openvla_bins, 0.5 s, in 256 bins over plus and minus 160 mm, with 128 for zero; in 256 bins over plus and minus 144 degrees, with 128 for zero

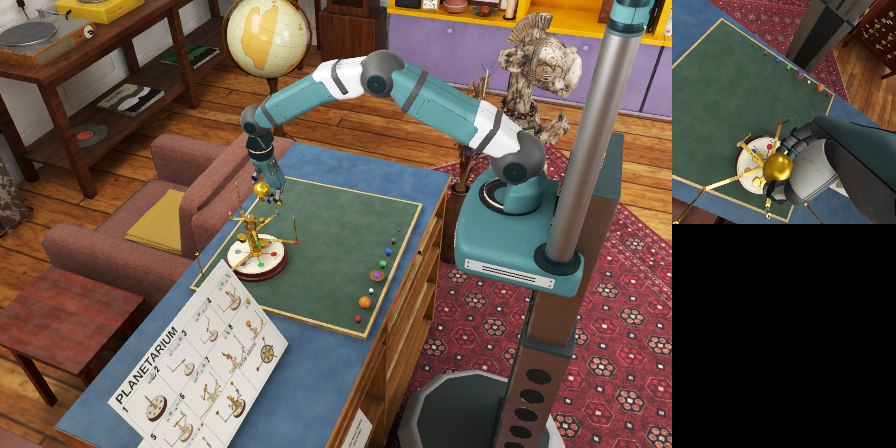R -202 -97 1593, -45 39 80, 68 73 3, 37, tips 15 20 124, 23 72 125, 6 72 125. Base. Camera 1241, -4 -75 -66

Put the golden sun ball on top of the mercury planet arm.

100 156 135 128 124 124 59 128 128 128 128 128 128 128 128 128 128 128 128
